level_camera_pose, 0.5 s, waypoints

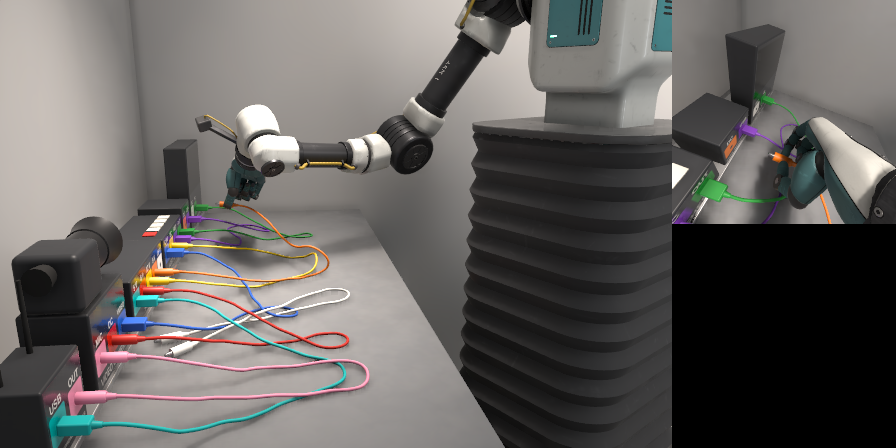R -231 274 1122, -34 94 -1, -4 0 100, 0, tips 18 35 106, 19 55 108, 7 45 62, -10 44 55, -22 42 51. Base. Camera 1132, 0 26 96, 100 0 0
R442568530466594499496500600000t500500500i500500500m500500500r500500500l500500500 B500500500

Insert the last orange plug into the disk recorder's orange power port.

R442568530466594499495499600000t502514492i503485490 B496491500
